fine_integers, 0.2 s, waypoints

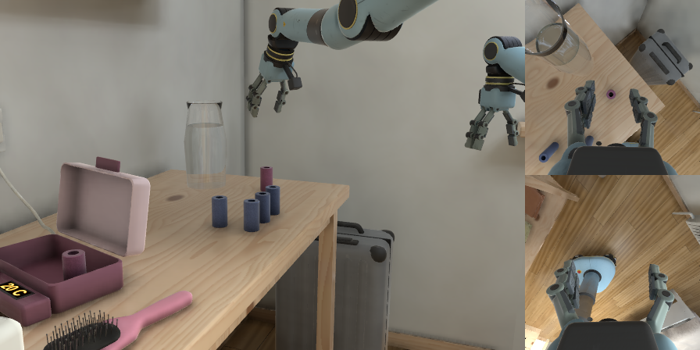R 515 -241 118, 0 0 -100, 0 -100 0, 104. L 778 253 206, 49 2 -87, 5 -100 0, 57. Camera -474 803 351, 89 -39 -22, -40 -92 0
51499,-24122,11765,-31395,-8,17,10400,77769,25265,20628,-30295,-726,-7923,5707

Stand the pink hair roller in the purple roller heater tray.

51413,-24172,9515,-31363,-7,155,10400,77819,25266,18664,-30293,-723,-7939,5704
